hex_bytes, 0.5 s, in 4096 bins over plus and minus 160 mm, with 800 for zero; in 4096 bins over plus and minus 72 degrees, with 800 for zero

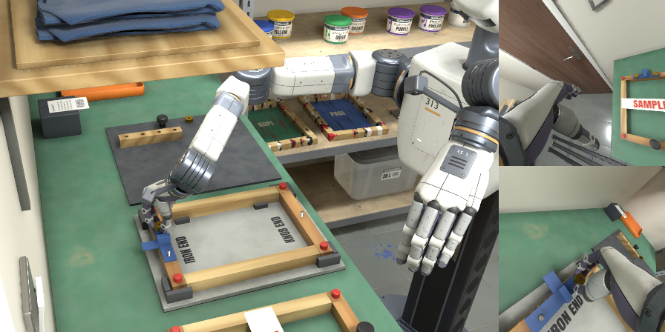R -167 861 1033, -1 100 -1, -71 0 70, 17, tips 15 29 124, 24 59 125, 6 63 125, -10 41 57, -21 41 52. L 264 513 611, 0 100 0, 59 0 81, 96, tips 15 12 123, 21 -106 124, 4 -106 125, -13 -107 122, -28 -104 102. Base. Camera 924, 3 56 83, 100 -5 0

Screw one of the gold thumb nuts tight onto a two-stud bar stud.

8068037FF8077FB6CAB5F7EA72182C81F8C38228078B08318017F78117FB7F480B800800800800800800000800800800800800800800800800800800800800800800800800800
